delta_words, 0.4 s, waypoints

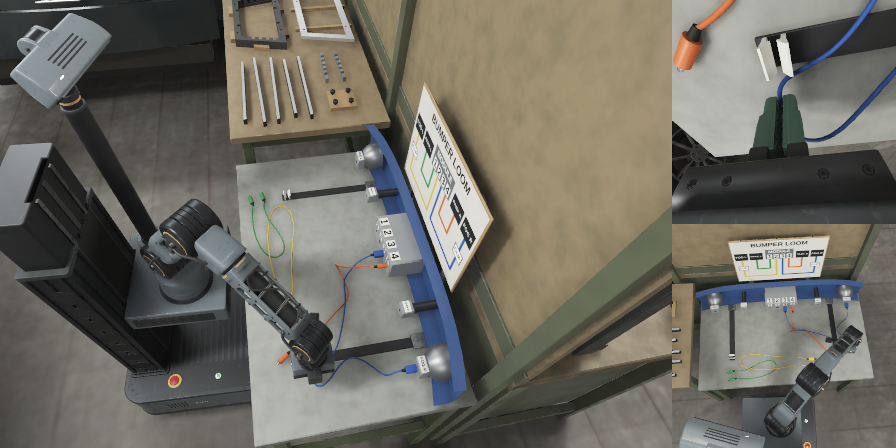R -27 1050 302, 1 100 -7, 98 1 18, 4. Base. Camera 1092, 2 81 58, 100 -3 0

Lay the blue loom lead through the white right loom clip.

R left 4 away 1 tipaway 0 open 2 B500500500
